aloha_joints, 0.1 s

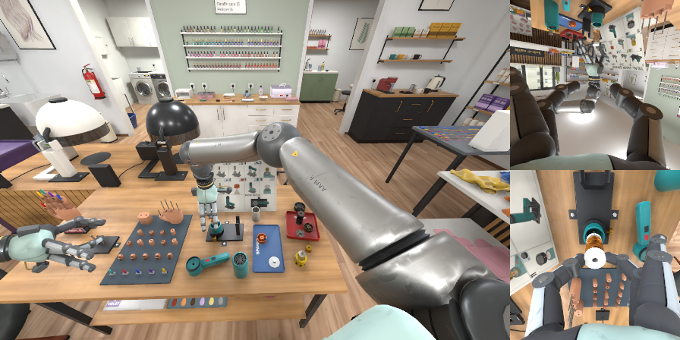R joints 101 1 -124 58 -67 28 -14, 644 -58 160, -3 0 -100, -95 30 2, 23, tips 0 -21 143, 23 84 143, 0 20 145, -23 85 143. L joints 81 71 -92 88 -31 55 -38, 583 266 294, 17 -93 -34, 98 17 0, 44, tips 0 31 145, 23 -101 131, 0 -30 147, -23 -101 131. Torso joints 767. Base. Head -24 36. Camera 136 -33 729, 74 -32 -59, -40 -92 0
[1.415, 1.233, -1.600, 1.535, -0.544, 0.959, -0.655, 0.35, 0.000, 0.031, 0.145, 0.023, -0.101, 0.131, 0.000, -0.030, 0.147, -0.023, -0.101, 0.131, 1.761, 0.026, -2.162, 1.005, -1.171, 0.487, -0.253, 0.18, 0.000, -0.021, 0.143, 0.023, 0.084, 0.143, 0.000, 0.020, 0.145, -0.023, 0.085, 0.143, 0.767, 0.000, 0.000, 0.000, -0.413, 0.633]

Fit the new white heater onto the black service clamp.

[1.415, 1.233, -1.600, 1.534, -0.544, 0.960, -0.655, 0.35, 0.000, 0.031, 0.145, 0.023, -0.103, 0.128, 0.000, -0.030, 0.147, -0.023, -0.103, 0.129, 1.721, 0.022, -2.170, 0.990, -1.144, 0.462, -0.252, 0.07, 0.000, 0.020, 0.117, 0.023, 0.089, 0.139, 0.000, -0.037, 0.097, -0.023, 0.085, 0.143, 0.767, 0.000, 0.000, 0.000, -0.410, 0.633]
